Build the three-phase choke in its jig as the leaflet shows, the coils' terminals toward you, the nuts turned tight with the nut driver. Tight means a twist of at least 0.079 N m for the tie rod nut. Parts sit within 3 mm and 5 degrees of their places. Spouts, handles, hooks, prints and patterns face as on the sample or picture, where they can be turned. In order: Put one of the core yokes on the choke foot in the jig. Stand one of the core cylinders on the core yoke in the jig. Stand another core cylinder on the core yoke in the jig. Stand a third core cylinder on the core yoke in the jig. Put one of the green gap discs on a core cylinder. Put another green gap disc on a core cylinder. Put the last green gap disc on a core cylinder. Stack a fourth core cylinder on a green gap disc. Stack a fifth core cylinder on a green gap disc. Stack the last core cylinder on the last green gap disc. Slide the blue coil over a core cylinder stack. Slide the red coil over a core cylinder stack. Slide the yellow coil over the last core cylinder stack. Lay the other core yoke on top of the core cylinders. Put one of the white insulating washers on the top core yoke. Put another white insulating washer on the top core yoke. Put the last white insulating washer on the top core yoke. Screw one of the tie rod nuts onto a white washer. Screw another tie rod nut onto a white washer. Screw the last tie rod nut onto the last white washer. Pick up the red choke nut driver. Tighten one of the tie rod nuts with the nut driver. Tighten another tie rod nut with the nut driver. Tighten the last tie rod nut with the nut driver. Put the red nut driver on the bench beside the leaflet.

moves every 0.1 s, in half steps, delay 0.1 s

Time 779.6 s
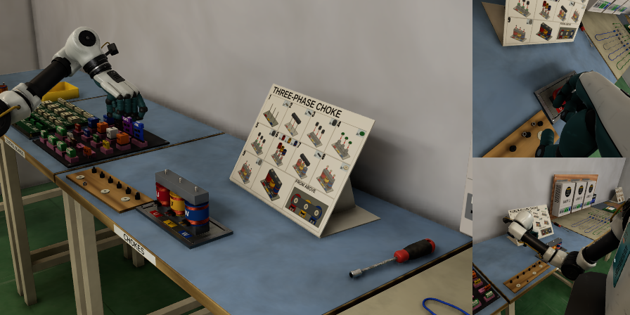C520 R429616635499600499591500459019t517523606i517571607m506544575r490540566l479539560e354598592

hold
hold
hold
hold
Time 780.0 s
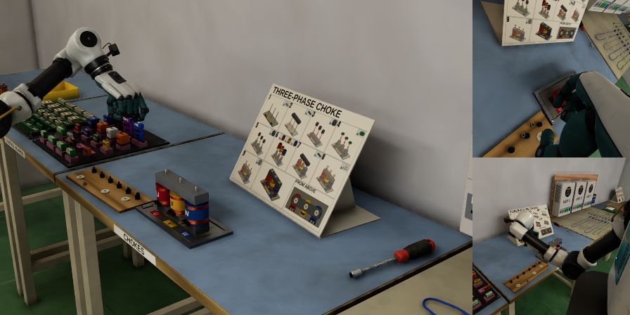C520 R429616635499600499591500459019t517523606i517571607m506544575r490540566l479539560e354598593

hold
R498512486500504500500
R496532471500510500500
R495558456502514499500
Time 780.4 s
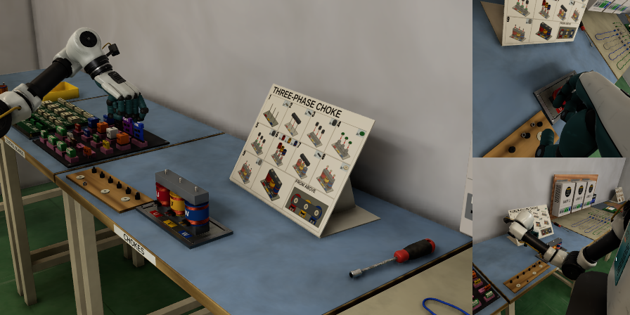C520 R428618634499600499590500457019t517523606i517571607m506544575r490540566l479539560e353599591

R497574444502516499500
R497586440502516499500
R497590440499516498500
R496590443499516498500
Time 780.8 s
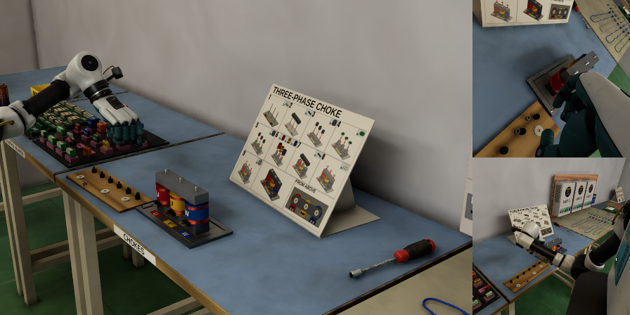C520 R428632624499600500586501448019t517523606i517571607m506544575r490540566l479539560e352603581

R495586450502514499500
R496568462502512499500
R498544477500510500500
R498520490
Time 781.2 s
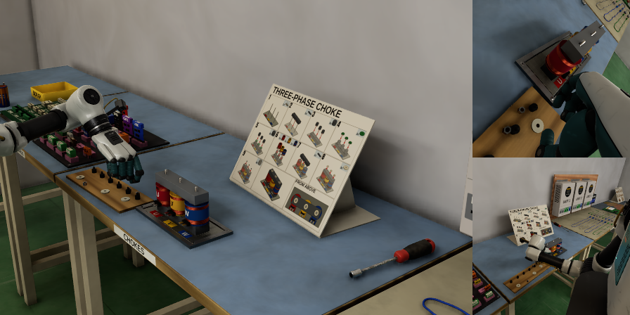C520 R428651613500600500579500439019t517523606i517571607m506544575r490540566l479539560e349605572

hold
hold
hold
hold
hold
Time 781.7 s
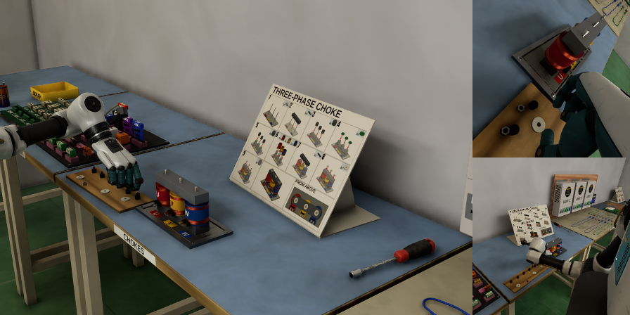C520 R428653612500600500578500438019t517523606i517571607m506544575r490540566l479539560e349605572

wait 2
R498512501
R496524502
R496530502
R498526501
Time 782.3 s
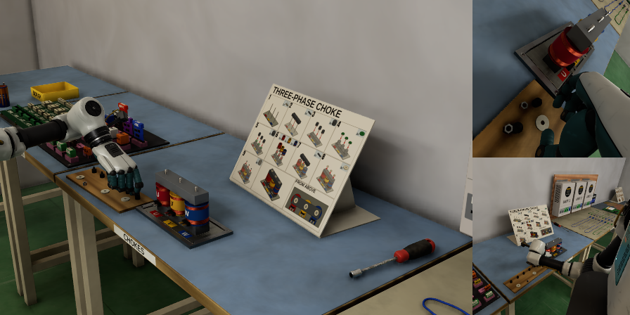C520 R428657612499600500579500438019t517523606i517571607m506544575r490540566l479539560e349605573

R498520501
R498512501
hold
hold
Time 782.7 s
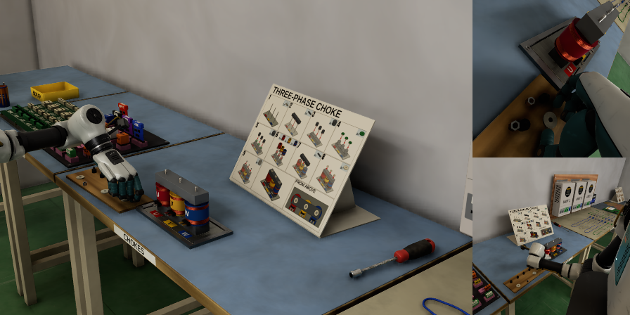C520 R428661612500600500579500438019t517523606i517571607m506544575r490540566l479539560e348605574

R498498501
hold
Rt500505501i500496501
hold
Ri500495500
Ri501495500
Rt501501499i501495500
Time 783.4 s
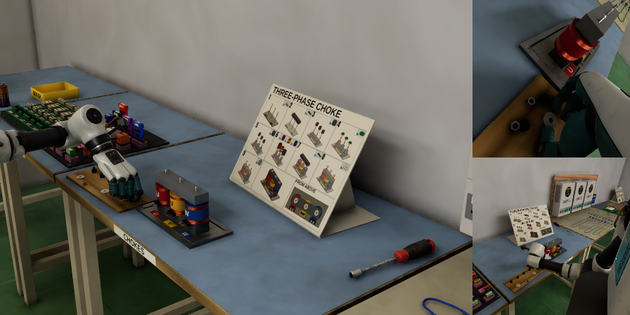C520 R428661612500600500578500438013t517527607i517567608m506544575r490540566l479539560e348605574

Rt501502499i501495500
Rt500503499i500495500
Rt500503500i500495500
Rt500500499i500499500
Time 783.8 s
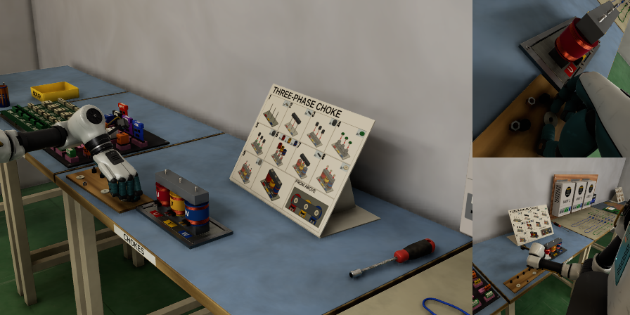C520 R428661612500600500579500438008t517529606i518561608m506544574r490540566l479539560e348605574

Rt500502498i500497498m500500498r500500498l500500498
Rt501505497i501495497m500500497r500500497
Rm500500497r500500497l501500497
Rt500505498i501494498m500500497r500500497
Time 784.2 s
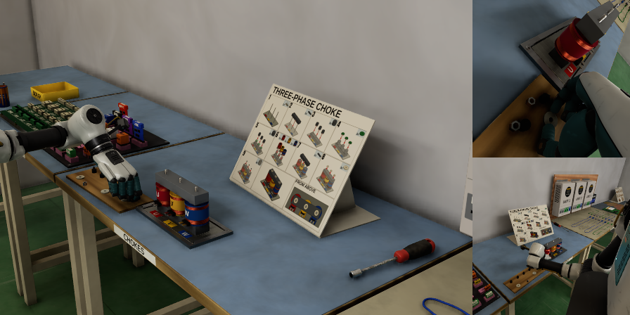C520 R428661612500600500579500438008t518530606i518562608m506544572r490540564l479539558e348605574

Rm500500497r500500497l501501497
Rm500500497r500500497
hold
Rm500500497r500500497l500500498
hold
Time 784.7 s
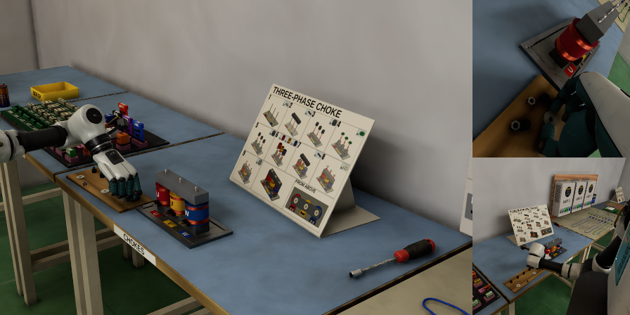C520 R428661612500600500579500438007t518530607i518562608m506544568r490540560l479540555e348605574

Rm500500497r500501497l500500498
hold
Rm500501497l500501498
hold
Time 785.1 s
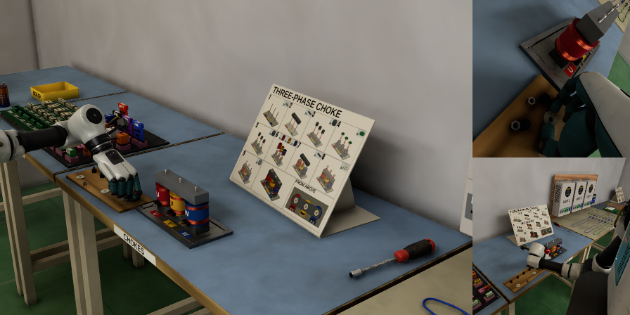C520 R428661612500600500579500438007t518530607i518562608m506544565r490541557l479540552e348605574

R499492498r499501499
R499486498
R498474501
R498464501i501493497r500502499l500501500
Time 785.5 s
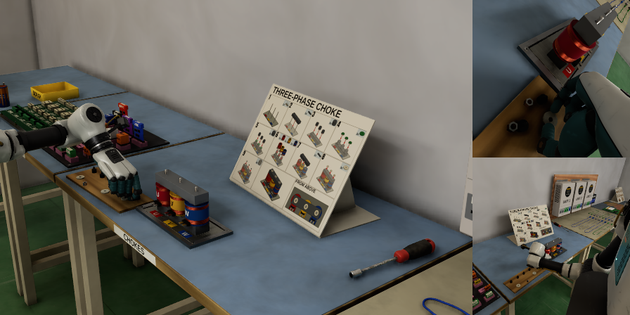C520 R428659612499600500578500438008t518530607i518562608m506545563r490542556l478541551e348605573

R498464501
R498470501
R498482501
hold
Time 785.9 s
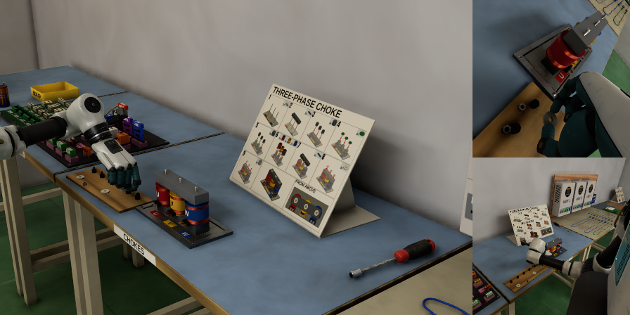C520 R428653612500600500579500438008t518530607i518562608m506545563r490543555l478542551e349605572

hold
R504480498499498498500
R508462494499494498500
R519440489500486500500
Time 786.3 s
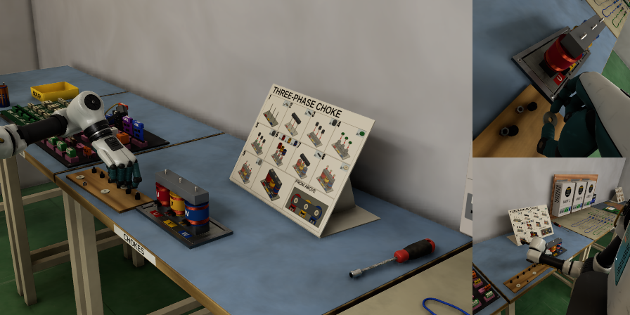C520 R429651612500600500579500439008t518530607i518562608m506545563r490543555l478542551e349605572

R529424482500482500500
R544416476500478500500
R554420469500474500500
R567434463500470500500
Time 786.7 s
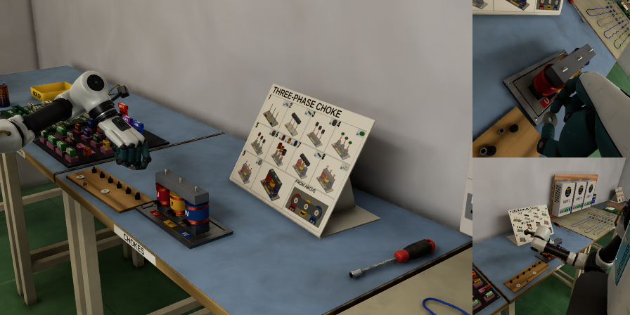C520 R436636608500600500587500451008t518530607i518562608m506545563r490543555l478542551e356602565

R574452460500466500500
R574474460500466500500
R567494463500468500500t498504497i501493496
R549508473502474499500
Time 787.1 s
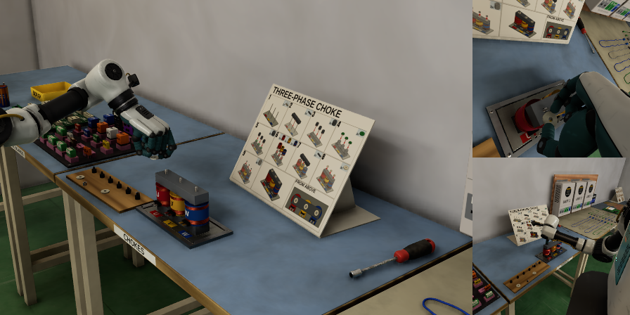C520 R453629598500600500597500475008t518530607i518562608m506545563r490543555l478542551e372590547

R532512483502480499500
R514510492
R504500498499496498500
R498498501
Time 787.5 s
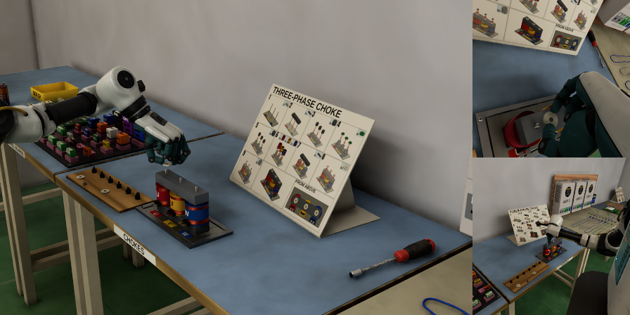C520 R458631596500600500599500484008t517530607i518562608m506545563r490543555l478542551e374587544

hold
hold
hold
R492506506
R488514512
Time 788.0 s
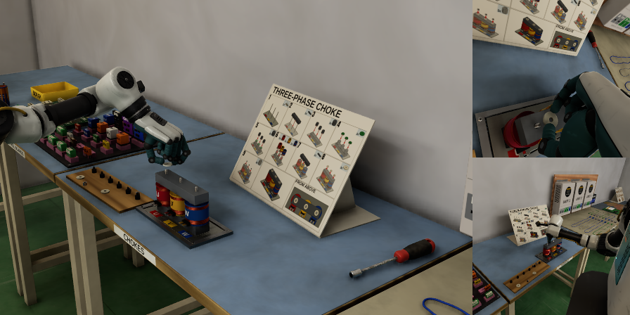C520 R457631596500600500599500485008t517530607i518562608m506545563r490543555l478542551e373587544

R490514511
R494508507
R499506503
R498504501
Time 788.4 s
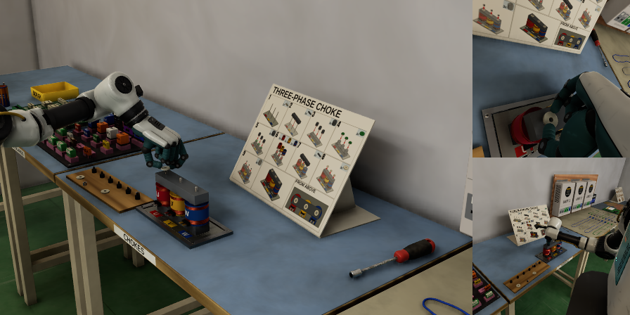C520 R456634598500600500599500485008t517530607i518562608m506545563r490543555l478542551e371590546

R498502501
hold
hold
hold
R498500501
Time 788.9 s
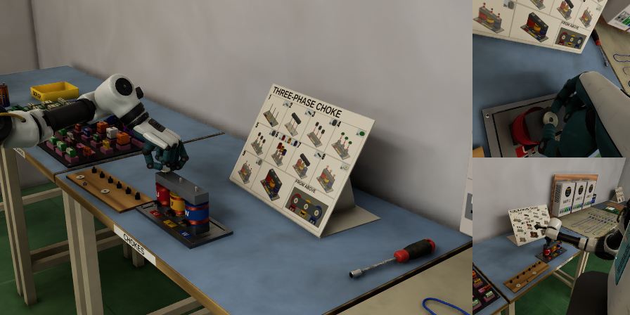C520 R456635598500600500599500485008t517530607i518562608m506545563r490543555l478542551e371590547

R497506499
R497508499
R498506501
R498502501
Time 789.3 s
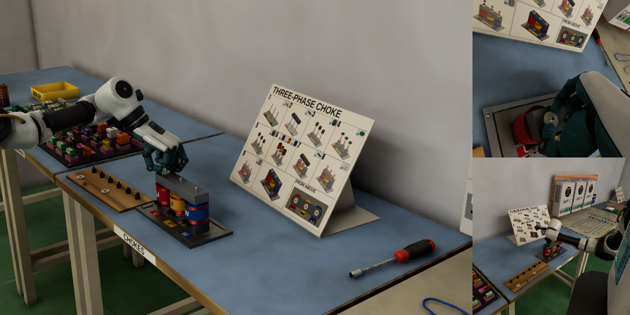C520 R456637598500600500599500485008t517530607i518562608m506545563r490543555l478542551e371590547

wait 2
R498498501t500502499i501496498
Rt500500501i500499500
Rt500498500i500502500
Rt499495500i499505500
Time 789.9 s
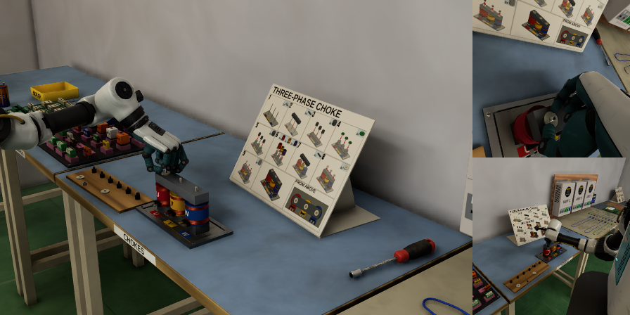C520 R456637598500600500599500485008t517530607i518562608m506545563r490543555l478542551e371591547

Rt500493500i499508500m500499503r500499502l500499501
Rt500496500i499508500m500499507r500496504l501498505
Ri499506500m500498507r500499505l500499503
Rm500500506r500499503l501498505
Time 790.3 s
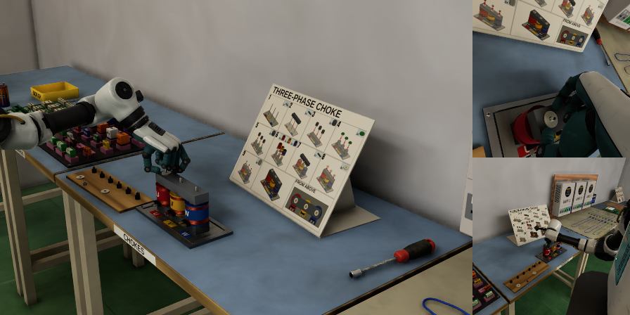C520 R456637598500600500599500485018t517524607i517570608m506544568r490541559l478540554e371591547

Ri500502500m500500505r500501504l501499504
Rr500500504
Rt500502499i500499500r500499504l500500502
Rt501505498i501495499m500500498r500499501l500500499
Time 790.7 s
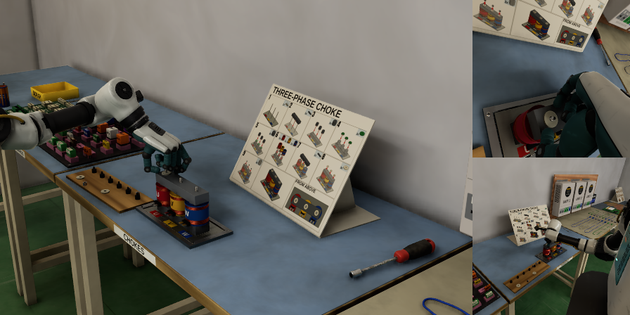C520 R456637598500600500599500485018t517524607i517572607m506543573r490541563l479539558e371591547

Rt501506498i501494498m500500497r500500497l500500497
Rm500500497r500500497l501501497
R498488501t500502500i500498500l501500499
R496470502t500497501i500502501m500500501r500500502l501500502
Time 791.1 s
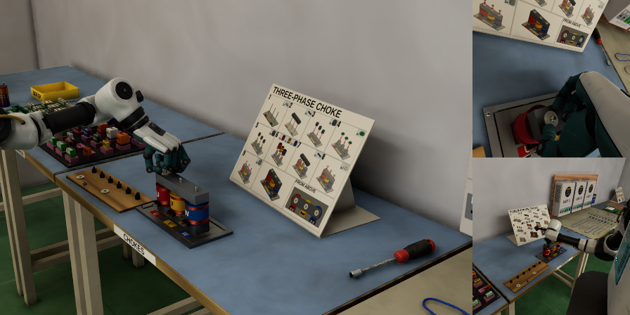C520 R456637598500600500599500485010t518530605i518566606m506543571r490540562l479540556e371591547

R481458511500496500500t499494502i499504502m500500503l500500502
R454458530500490500500t499494501m500500504r500500503l500500503
R429472546500486500500
R411492556500484500500t500498500i500501500r500500502
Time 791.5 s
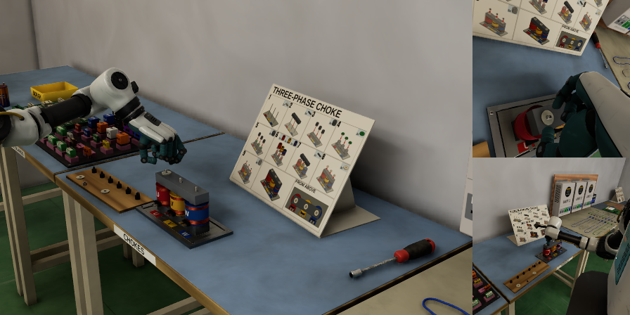C520 R452631600500600500599500488016t517525606i517569607m506543573r490540564l479540558e371590545

R406514558501486502500
R408530558501486502500
R412544558500486500500
R417554555498488501500
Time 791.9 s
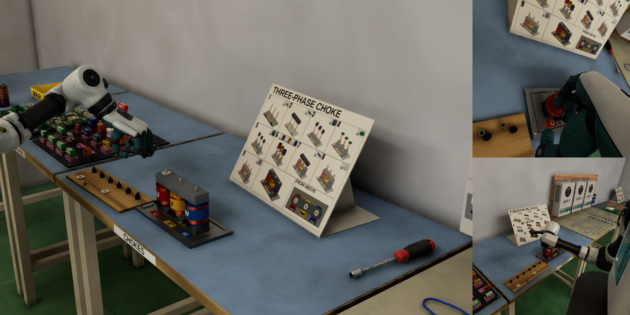C520 R434633612500600501600500498018t517524606i517570608m506543575r490540566l479539559e358599550

R424562550498488501500
R432566544500488500500
R447560533500490500500
R463548521501492502500
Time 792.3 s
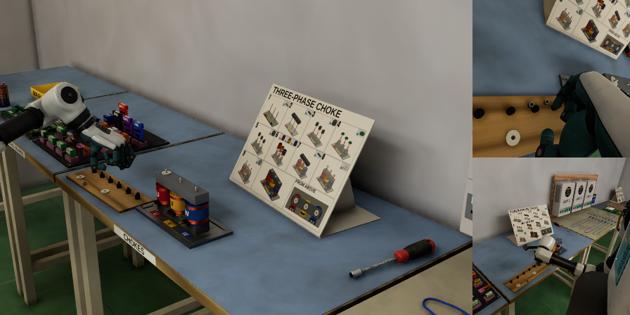C520 R416647623500600500600500508018t517523606i517570608m506543575r490540566l479539559e337608562

R481528511
R491512504502498499500
hold
hold
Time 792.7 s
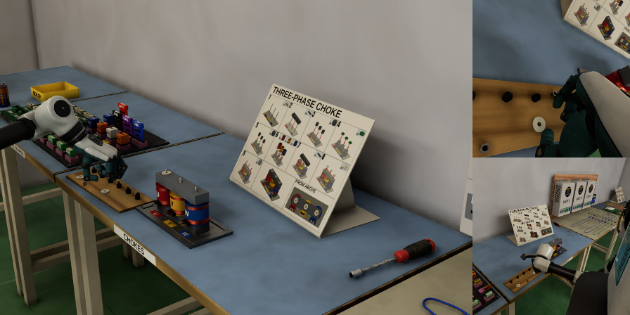C520 R413653625500600500599500511018t517523606i517570608m506543575r490540566l479539559e334609563

hold
R498510501
R498524501
R498530501
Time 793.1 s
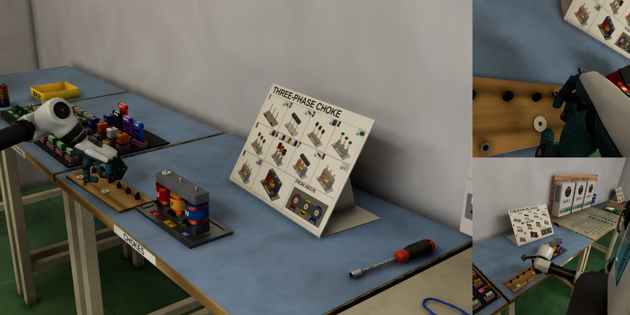C520 R413655625500600500599500511018t517523606i517570608m506543575r490540566l479539559e334609562

R498526501
R498520501
R498514501
R498506501498500501500
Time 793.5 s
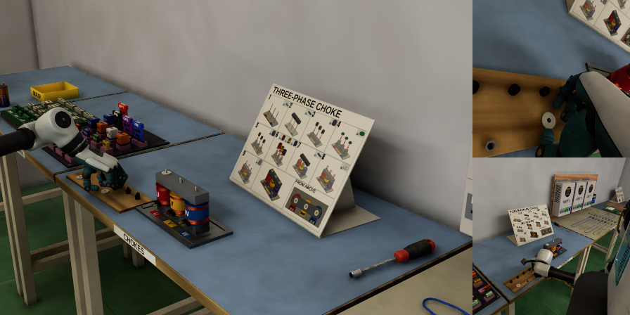C520 R413660625500600500599500511018t517523606i517570608m506543575r490540566l479539559e333609563

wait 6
R500500500
hold
hold
Ri499501501
Rt501505500i500496501
hold
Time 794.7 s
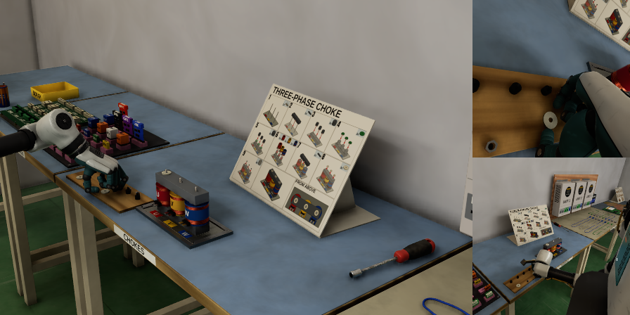C520 R413661625500600500599500511018t517524606i517570607m506543575r490540566l479539559e334609563

Ri500495501
Rt500502500i501495500
Ri501495500
Rt500502500i501495500
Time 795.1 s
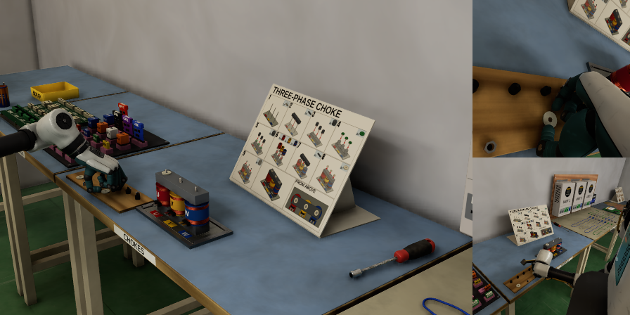C520 R413661625500600500599500511010t518528606i518565608m506543575r490540566l479539559e334609563

Rt500503500i500496501
Rt500500499i500499499m500500499
Rt500503498i500497498m500500498r500500498l500500499
Rm500500497r500500497l500500497
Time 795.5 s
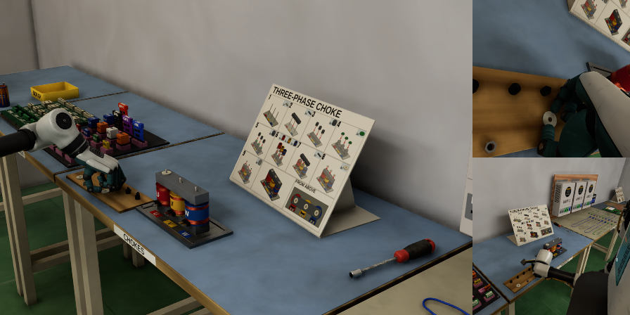C520 R413661625500600500599500511009t517529606i518562608m506543574r490540566l479539559e334609563

Rt500504499i500496499m500500497
Rt500504498i501494498m500500497r500500497l501500498
Rt500504498m500500497r500500497l501501498
Rm500500497r500500497l501501498
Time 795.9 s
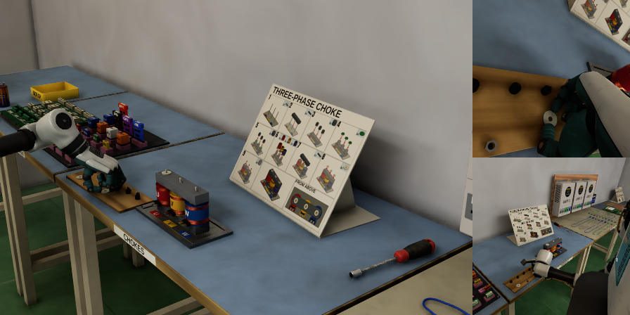C520 R413661625500600500599500511008t518530606i518562608m506543571r490540563l479540557e334609563

hold
Rm500500497r500500497l500500498
hold
Rm500500497r500501497l500500498
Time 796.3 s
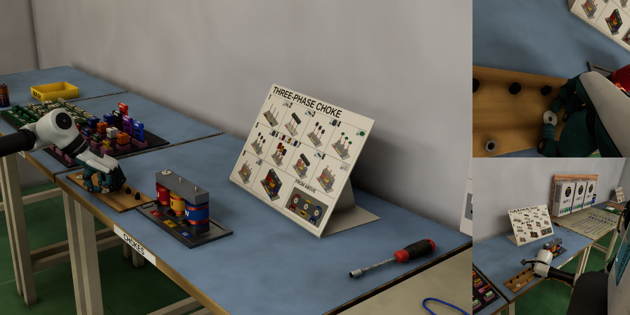C520 R413661625500600500599500511008t518530607i518562608m506543566r491540559l479540553e334609563

hold
R498498501
R498492501m500501498r499501499l500501499
R498486501
R498474501t499505498i501493497m500501499r499501499
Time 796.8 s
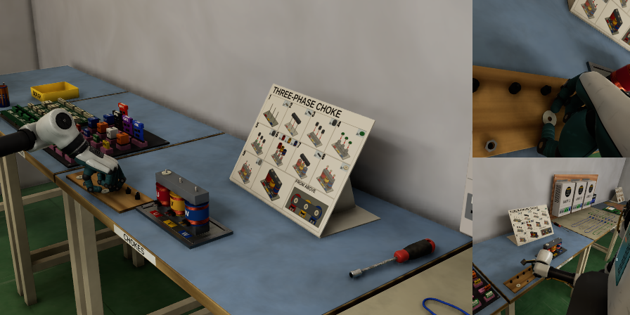C520 R413661625499600500599501511007t518530606i518562608m506544564r490541557l479541552e334609563

R498466501
R499464503
R499470503
R499482503
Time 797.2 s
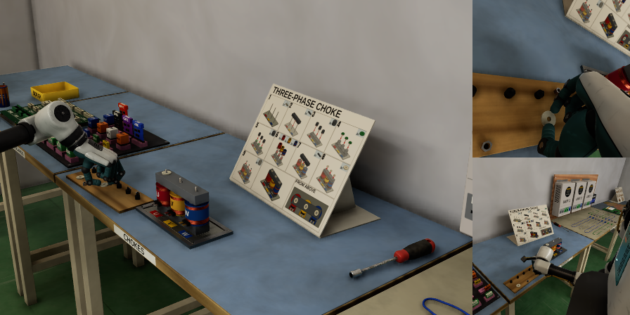C520 R413655625500600500599501511008t517530607i518561608m506545563r490542556l478541551e334609563

hold
hold
hold
R509482491500498500500
